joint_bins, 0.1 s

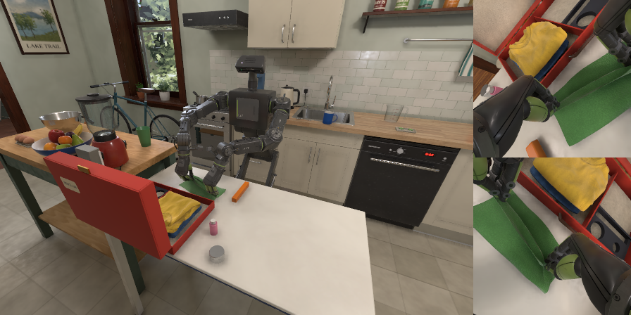R joints 77 15 -83 51 75 -75 32, 599 -106 840, -46 2 -89, 88 8 -46, 0, tips 15 42 124, 22 51 126, 4 49 127, -13 47 122, -28 49 109. L joints 68 10 -62 51 53 -67 19, 647 65 844, -20 0 -98, -94 29 19, 0, tips 14 -48 122, 22 -50 125, 4 -46 125, -12 -47 122, -28 -50 110. Torso joints 400. Base. Camera 1374 561 1469, -80 -40 -45, -45 89 1

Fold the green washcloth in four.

128 127 128 127 127 129 128 0 128 128 128 128 128 128 128 128 128 128 128 128 128 128 128 127 128 128 128 126 131 130 0 128 128 128 128 128 128 128 128 128 128 128 128 128 128 128 128 128 128 128
